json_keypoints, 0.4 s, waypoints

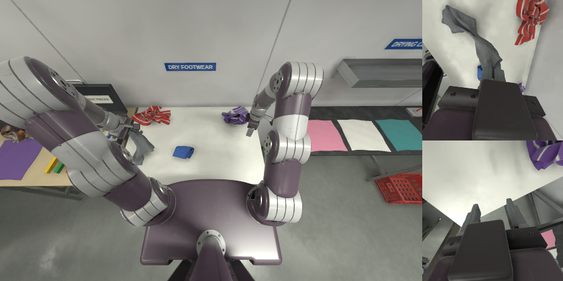R 470 -226 1013, 1 0 -100, 94 -35 1, 60. L 391 378 1109, 35 -4 -94, 89 -30 34, 8. Base. Head 0 60. Camera 9 1 1690, 50 0 -87, 0 -100 0
{"right": {"points": [469.3, -226.0, 1133.1, 432.8, -212.3, 1012.8, 508.0, -240.1, 1013.5]}, "left": {"points": [349.2, 383.0, 1221.8, 403.1, 374.3, 1114.1, 378.2, 382.6, 1104.6]}, "base": [0.0, 0.0, 0.000], "head": [0.000, 1.048]}

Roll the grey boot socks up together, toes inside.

{"right": {"points": [469.4, -226.1, 1133.1, 432.9, -212.3, 1012.7, 508.1, -240.0, 1013.5]}, "left": {"points": [383.6, 368.0, 1178.5, 434.6, 358.4, 1069.4, 408.9, 366.1, 1060.3]}}
